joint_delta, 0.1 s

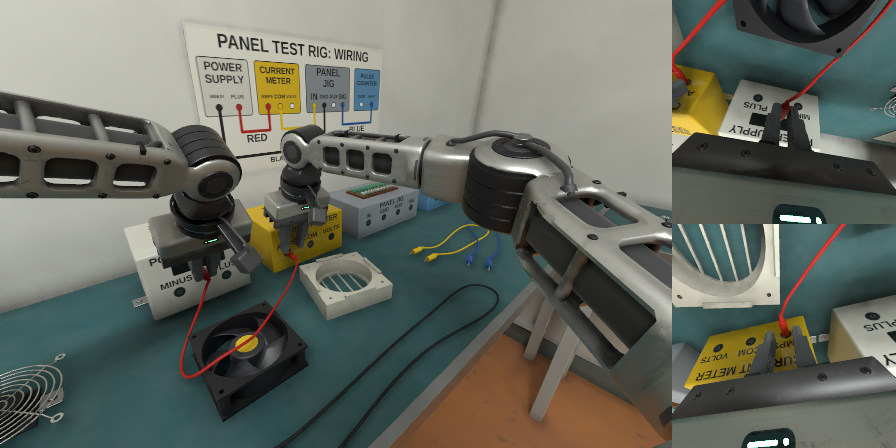R joints 105 23 -104 58 100 -74 19, 633 -154 70, 29 8 -95, -28 96 0, 24. L joints 123 2 -118 78 98 -72 88, 550 5 98, 48 14 -87, -29 96 0, 11. Torso joints 235. Base. Head -23 24. Camera 125 -36 343, 84 -36 -41, -39 -92 0

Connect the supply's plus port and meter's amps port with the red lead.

R543511492503530471488500 L464456493450490511504490 B500500500
